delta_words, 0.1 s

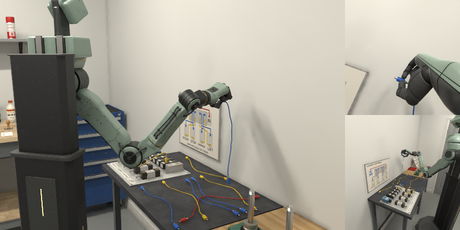R 237 232 1526, 47 58 66, 59 -76 25, 0, tips 23 43 129, 24 70 130, 8 54 75, -14 52 67. Base. Camera 651, 0 19 98, 100 0 0

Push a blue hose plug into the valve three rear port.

R right 0 close 1t500507497i501493496m500500501r500499500 B500500500
